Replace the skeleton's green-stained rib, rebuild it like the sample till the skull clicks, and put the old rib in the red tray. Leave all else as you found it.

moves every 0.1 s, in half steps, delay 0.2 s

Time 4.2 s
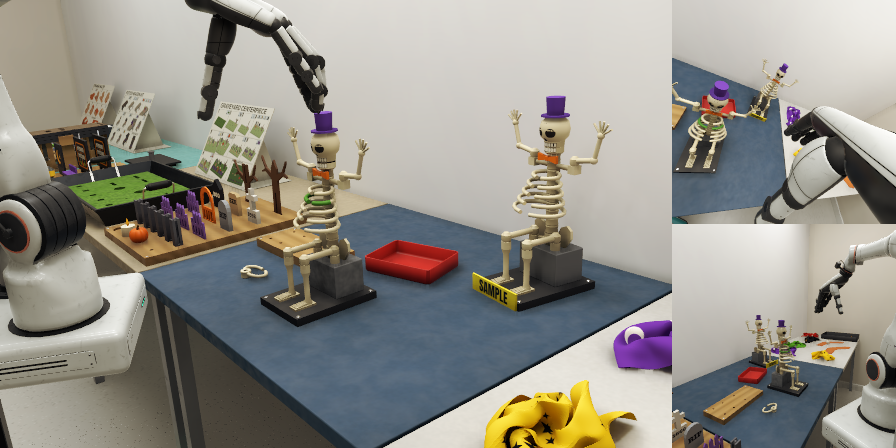C518 R469529494501600500599499516136t521485675i530648677m506649678r482650673l460647646e343490521

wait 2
Ri501500500m501500500r500485502l500497502
Ri503500500m502500500r501441491l502469509
Rm503500500r502416458l509424494
Ri503501500r503428424l511413455
Rr501466433l506444432
Rr501494464l502483451
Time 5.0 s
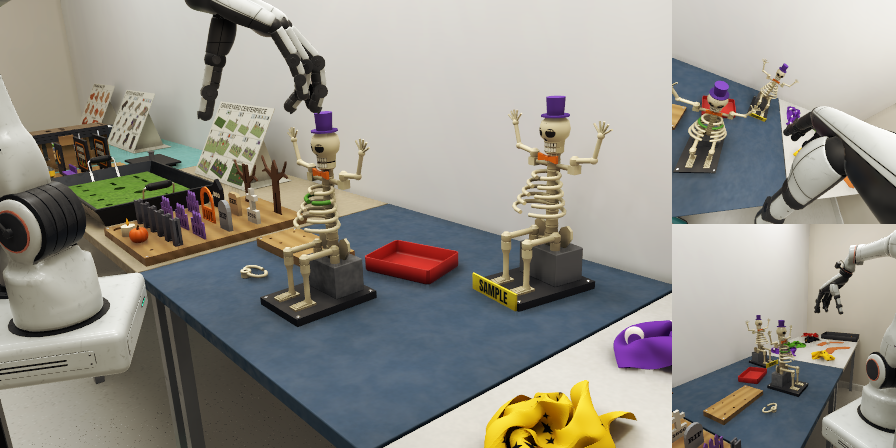C518 R469529494501600500599499516136t521485675i533649677m508649678r484563631l468571639e343490521

Rl501501480
Ri500499500r501501497l501501494
R505500513500498500500t500506502i500494501m500494500l501501495
R513498533499496501500t500511502i500489501m500488500l500501496
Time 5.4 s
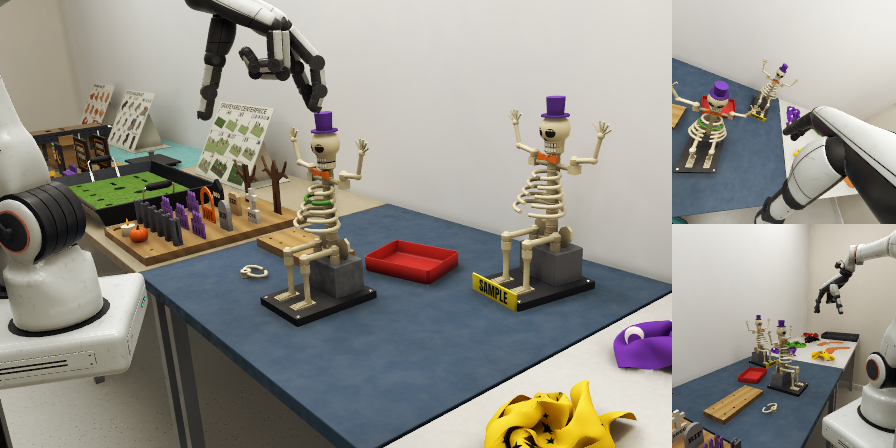C518 R469529494501600500599499516136t521484675i534647678m509649678r485557595l470554589e343490521

R522498561499490501500t500511501i500493499m500488500
R530500585500480500500t500511500i500496498m500488500
R533500596500476500500t500509499i500495498m500488500
R535500603501476499500t500511500i500489500m500488500
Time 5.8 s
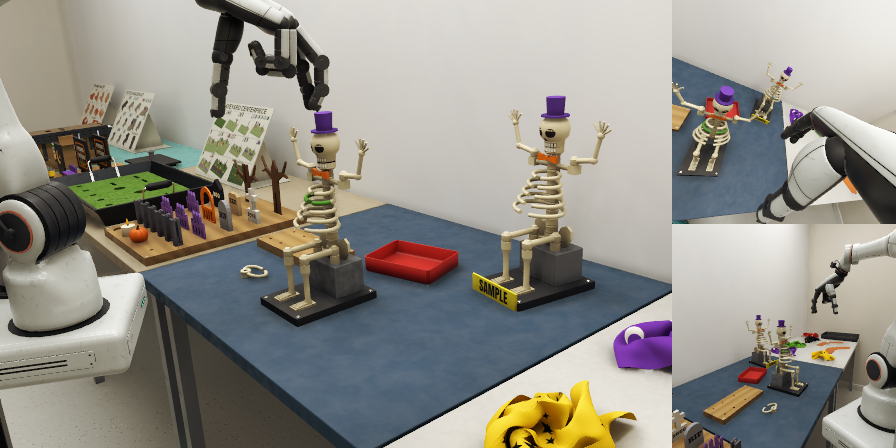C518 R473529506500600499597501524117t522497677i533635678m509636678r486557594l469555585e345489516

R537502605503476500500t500512500i500488500m500488500
R536502602504476498500t500512500i500487500m500488500
R535504601504474498500t500511500i500488500m500489500
R535506601504474498500t500509500i500495500m500495500
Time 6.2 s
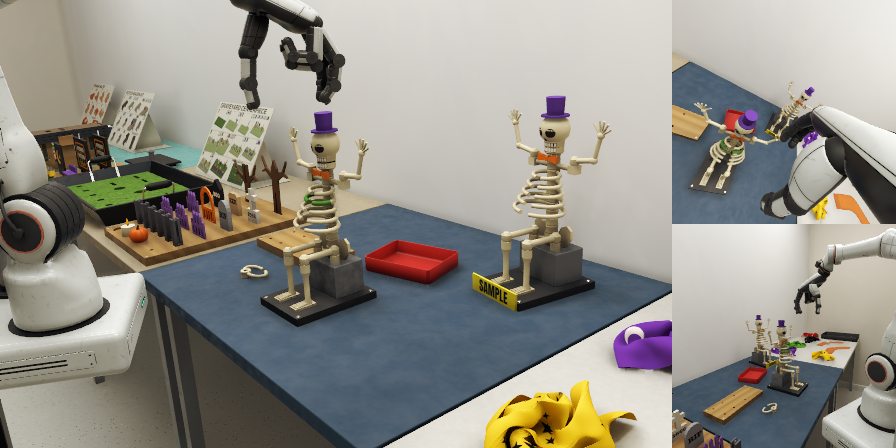C518 R480529527499600498592502539092t522509677i533623678m509622678r486557594l469555585e353487511

R532510592504478498500t500503500i500496500m500497500
R527512580503482497500t500503500i500498500
R518512555503488497500i500497500m500497500
R508514529504494498500t500509499i500494500m500494499r500500497l501501497
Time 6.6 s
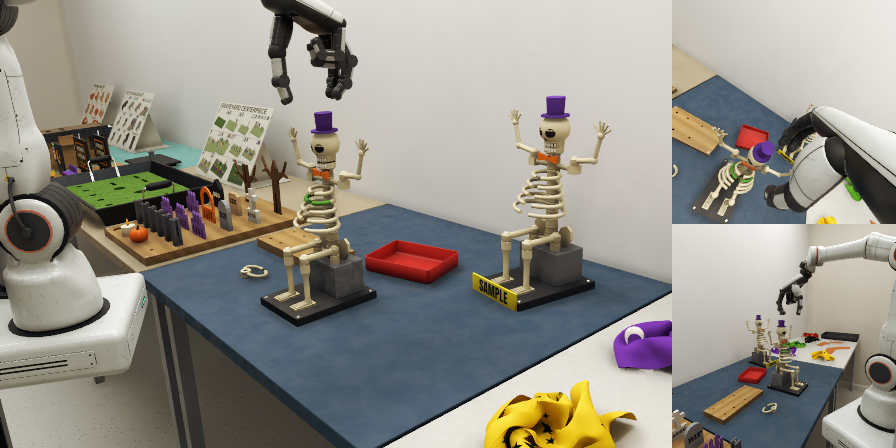C518 R488531548499600498583502555075t522518677i533615678m509614678r486557594l469555585e365486511

R503510514t500502500i500498500m500498500r500499500l501500500
Rt500499500i500501500m500502500r500500501
Rr500500502
hold
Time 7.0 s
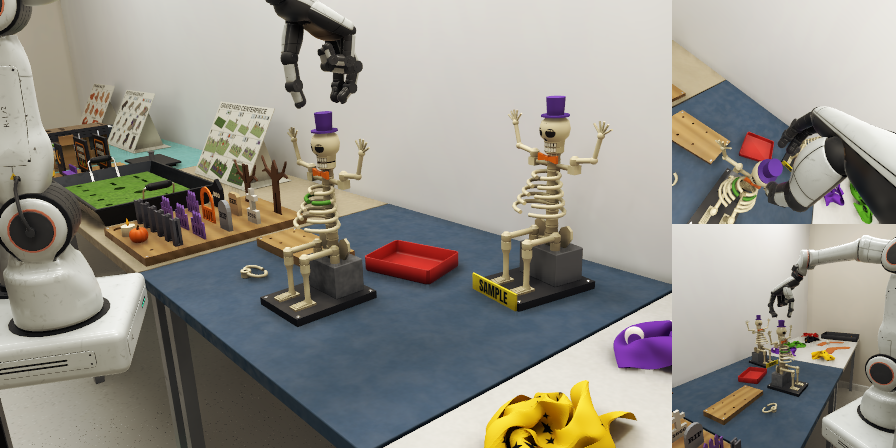C518 R490534554500600499581501559065t522524676i533610678m508610678r486557592l470555584e366486511

hold
hold
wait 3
R500498497
R498498496
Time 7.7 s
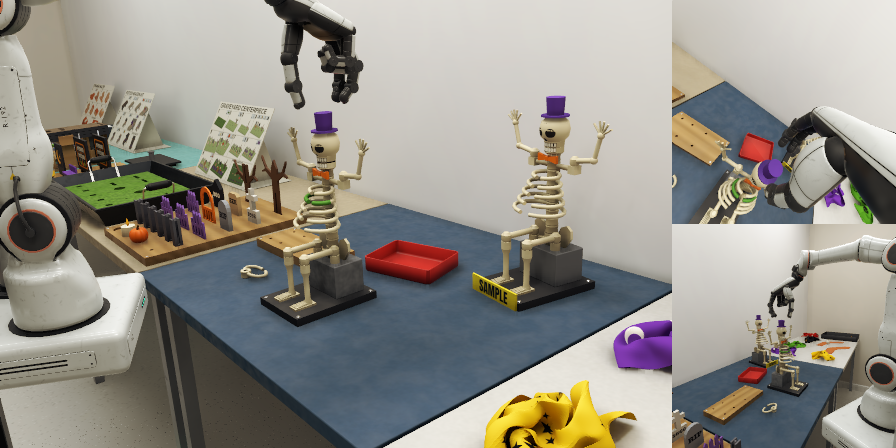C518 R490534554500600500581500559071t521520677i533613678m509613678r486557594l470555585e366486511

hold
R499498499
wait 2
R499512499
R501532499
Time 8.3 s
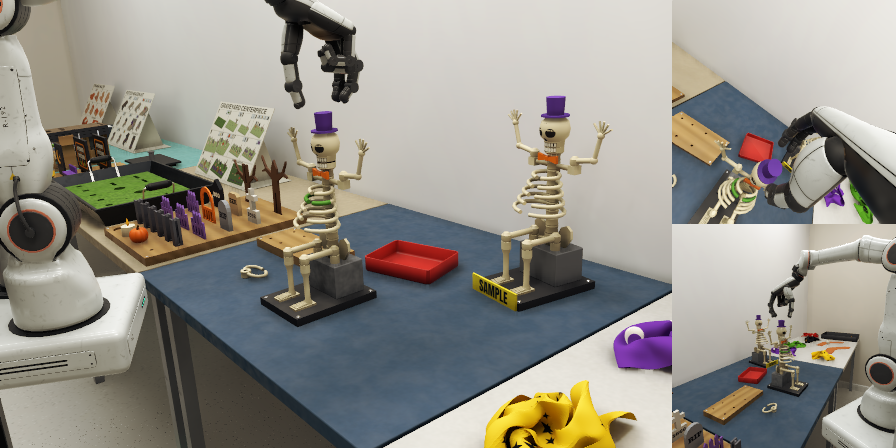C518 R490534554500600500581500559071t521520677i533613678m509613678r486557594l470555585e366486511

R503552497
R503562497
R500564497
R499562499
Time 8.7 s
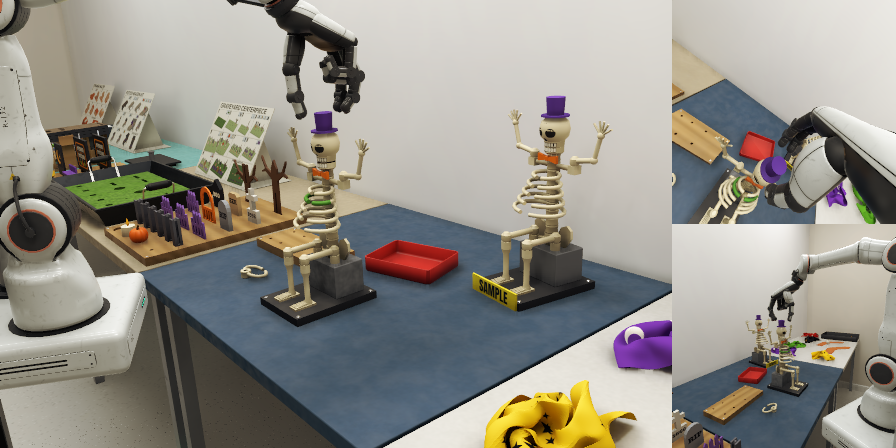C518 R491542554500600500581500559072t521520677i533613678m509613678r486557594l470555585e366486511

R499550499
R497534500
R499518499
hold
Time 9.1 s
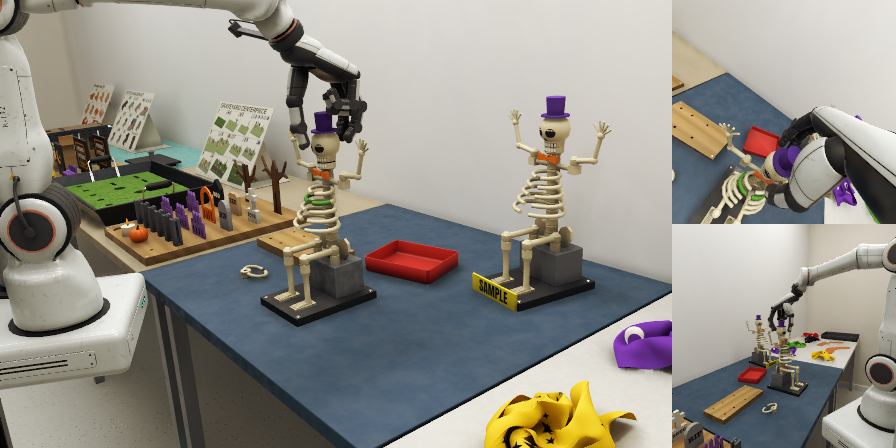C518 R491556554500600500581500559072t521520677i533613678m509613678r486557594l470555585e366486511

hold
Rt500501500i500499500
Rt500507500i500494500m500494500
Rt500513500i500488500m500488500
Ri500488500m500488500
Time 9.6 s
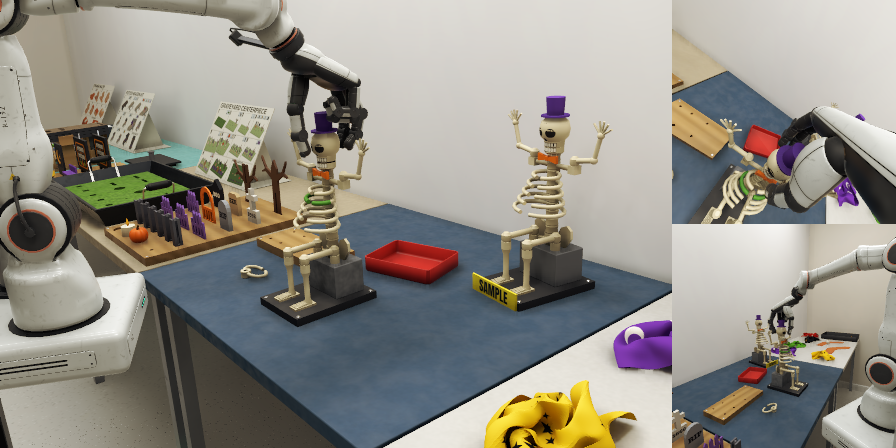C518 R491556554500600500581500558069t522522677i533611678m509612678r486557594l470555585e366486511

Rt500510500i500488500m500488500
Rt500500499i500501500m500501500
Rt501509498i499497499m500499499r500500497l500501497
Rt501519496i499493498m500495497r500500496l501500496
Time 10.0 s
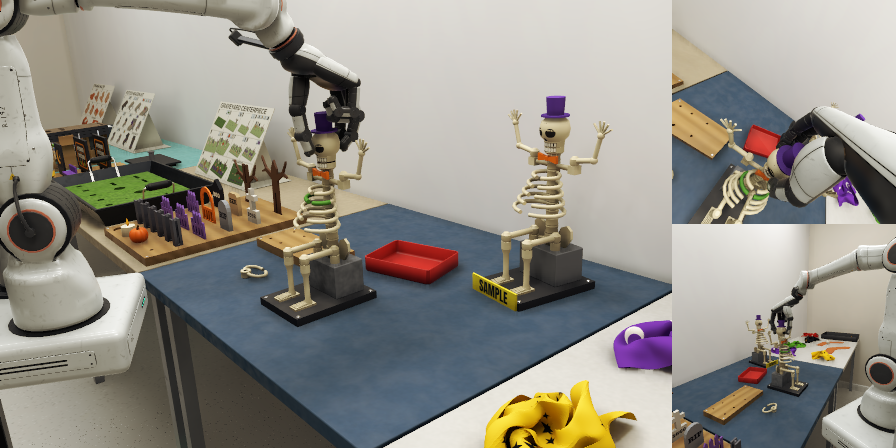C518 R491556554500600500581500558049t521530677i534600679m509600678r486557594l470555585e366486511

R499498499t502522495i499490498m500491497r500500496l501501496
R499490499t502524495i499487498m500489497r500500496l501501496
R500480500i499487497m500488497r500500496l501501496
R500470500r500501496
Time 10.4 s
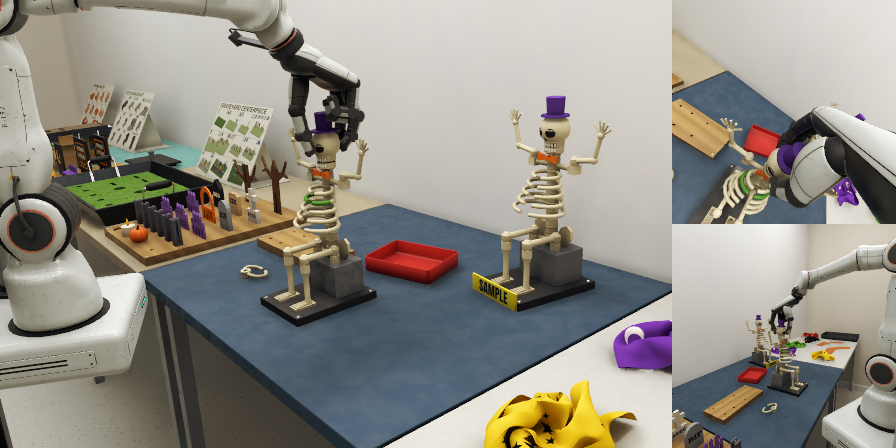C518 R491556554500600500581500558046t522533676i534601678m509601677r486557589l470556580e366486511

R499470499r500501496l500501497
R513480504t502524494r500501496l500501497
R533496509500496500500
R558514511500488500500r499501497l500501497
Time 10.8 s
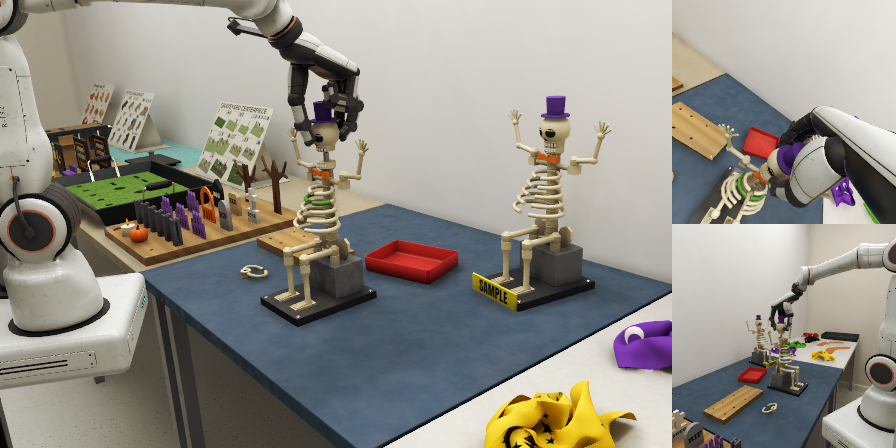C518 R492551554500600500581500558046t522533676i534600678m509600677r486558584l470558576e367486511

R579528505500478500500
R591538499501474501500r499502498l500501498
R590542491503472500500
R586546481501472499500
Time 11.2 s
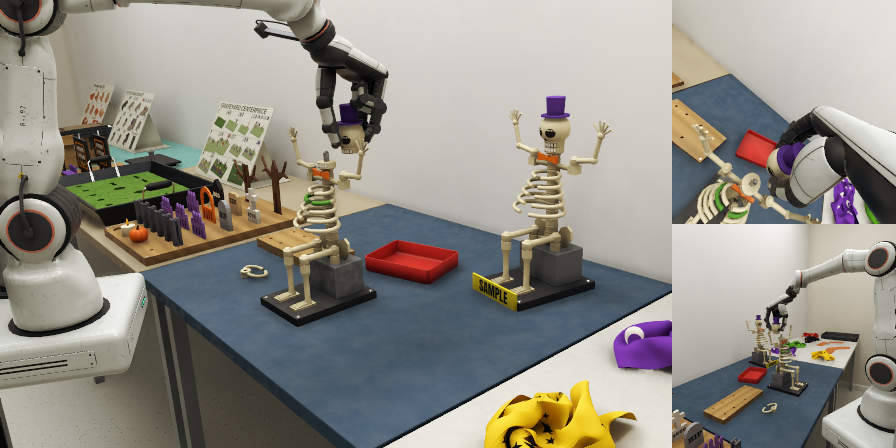C518 R511557556499600499570501572046t522533676i534600678m509600677r486559581l469559573e386488514

R582552470501472499500r500502499
R571560462503472497500
R558566453504472498500
R536572449501472499500
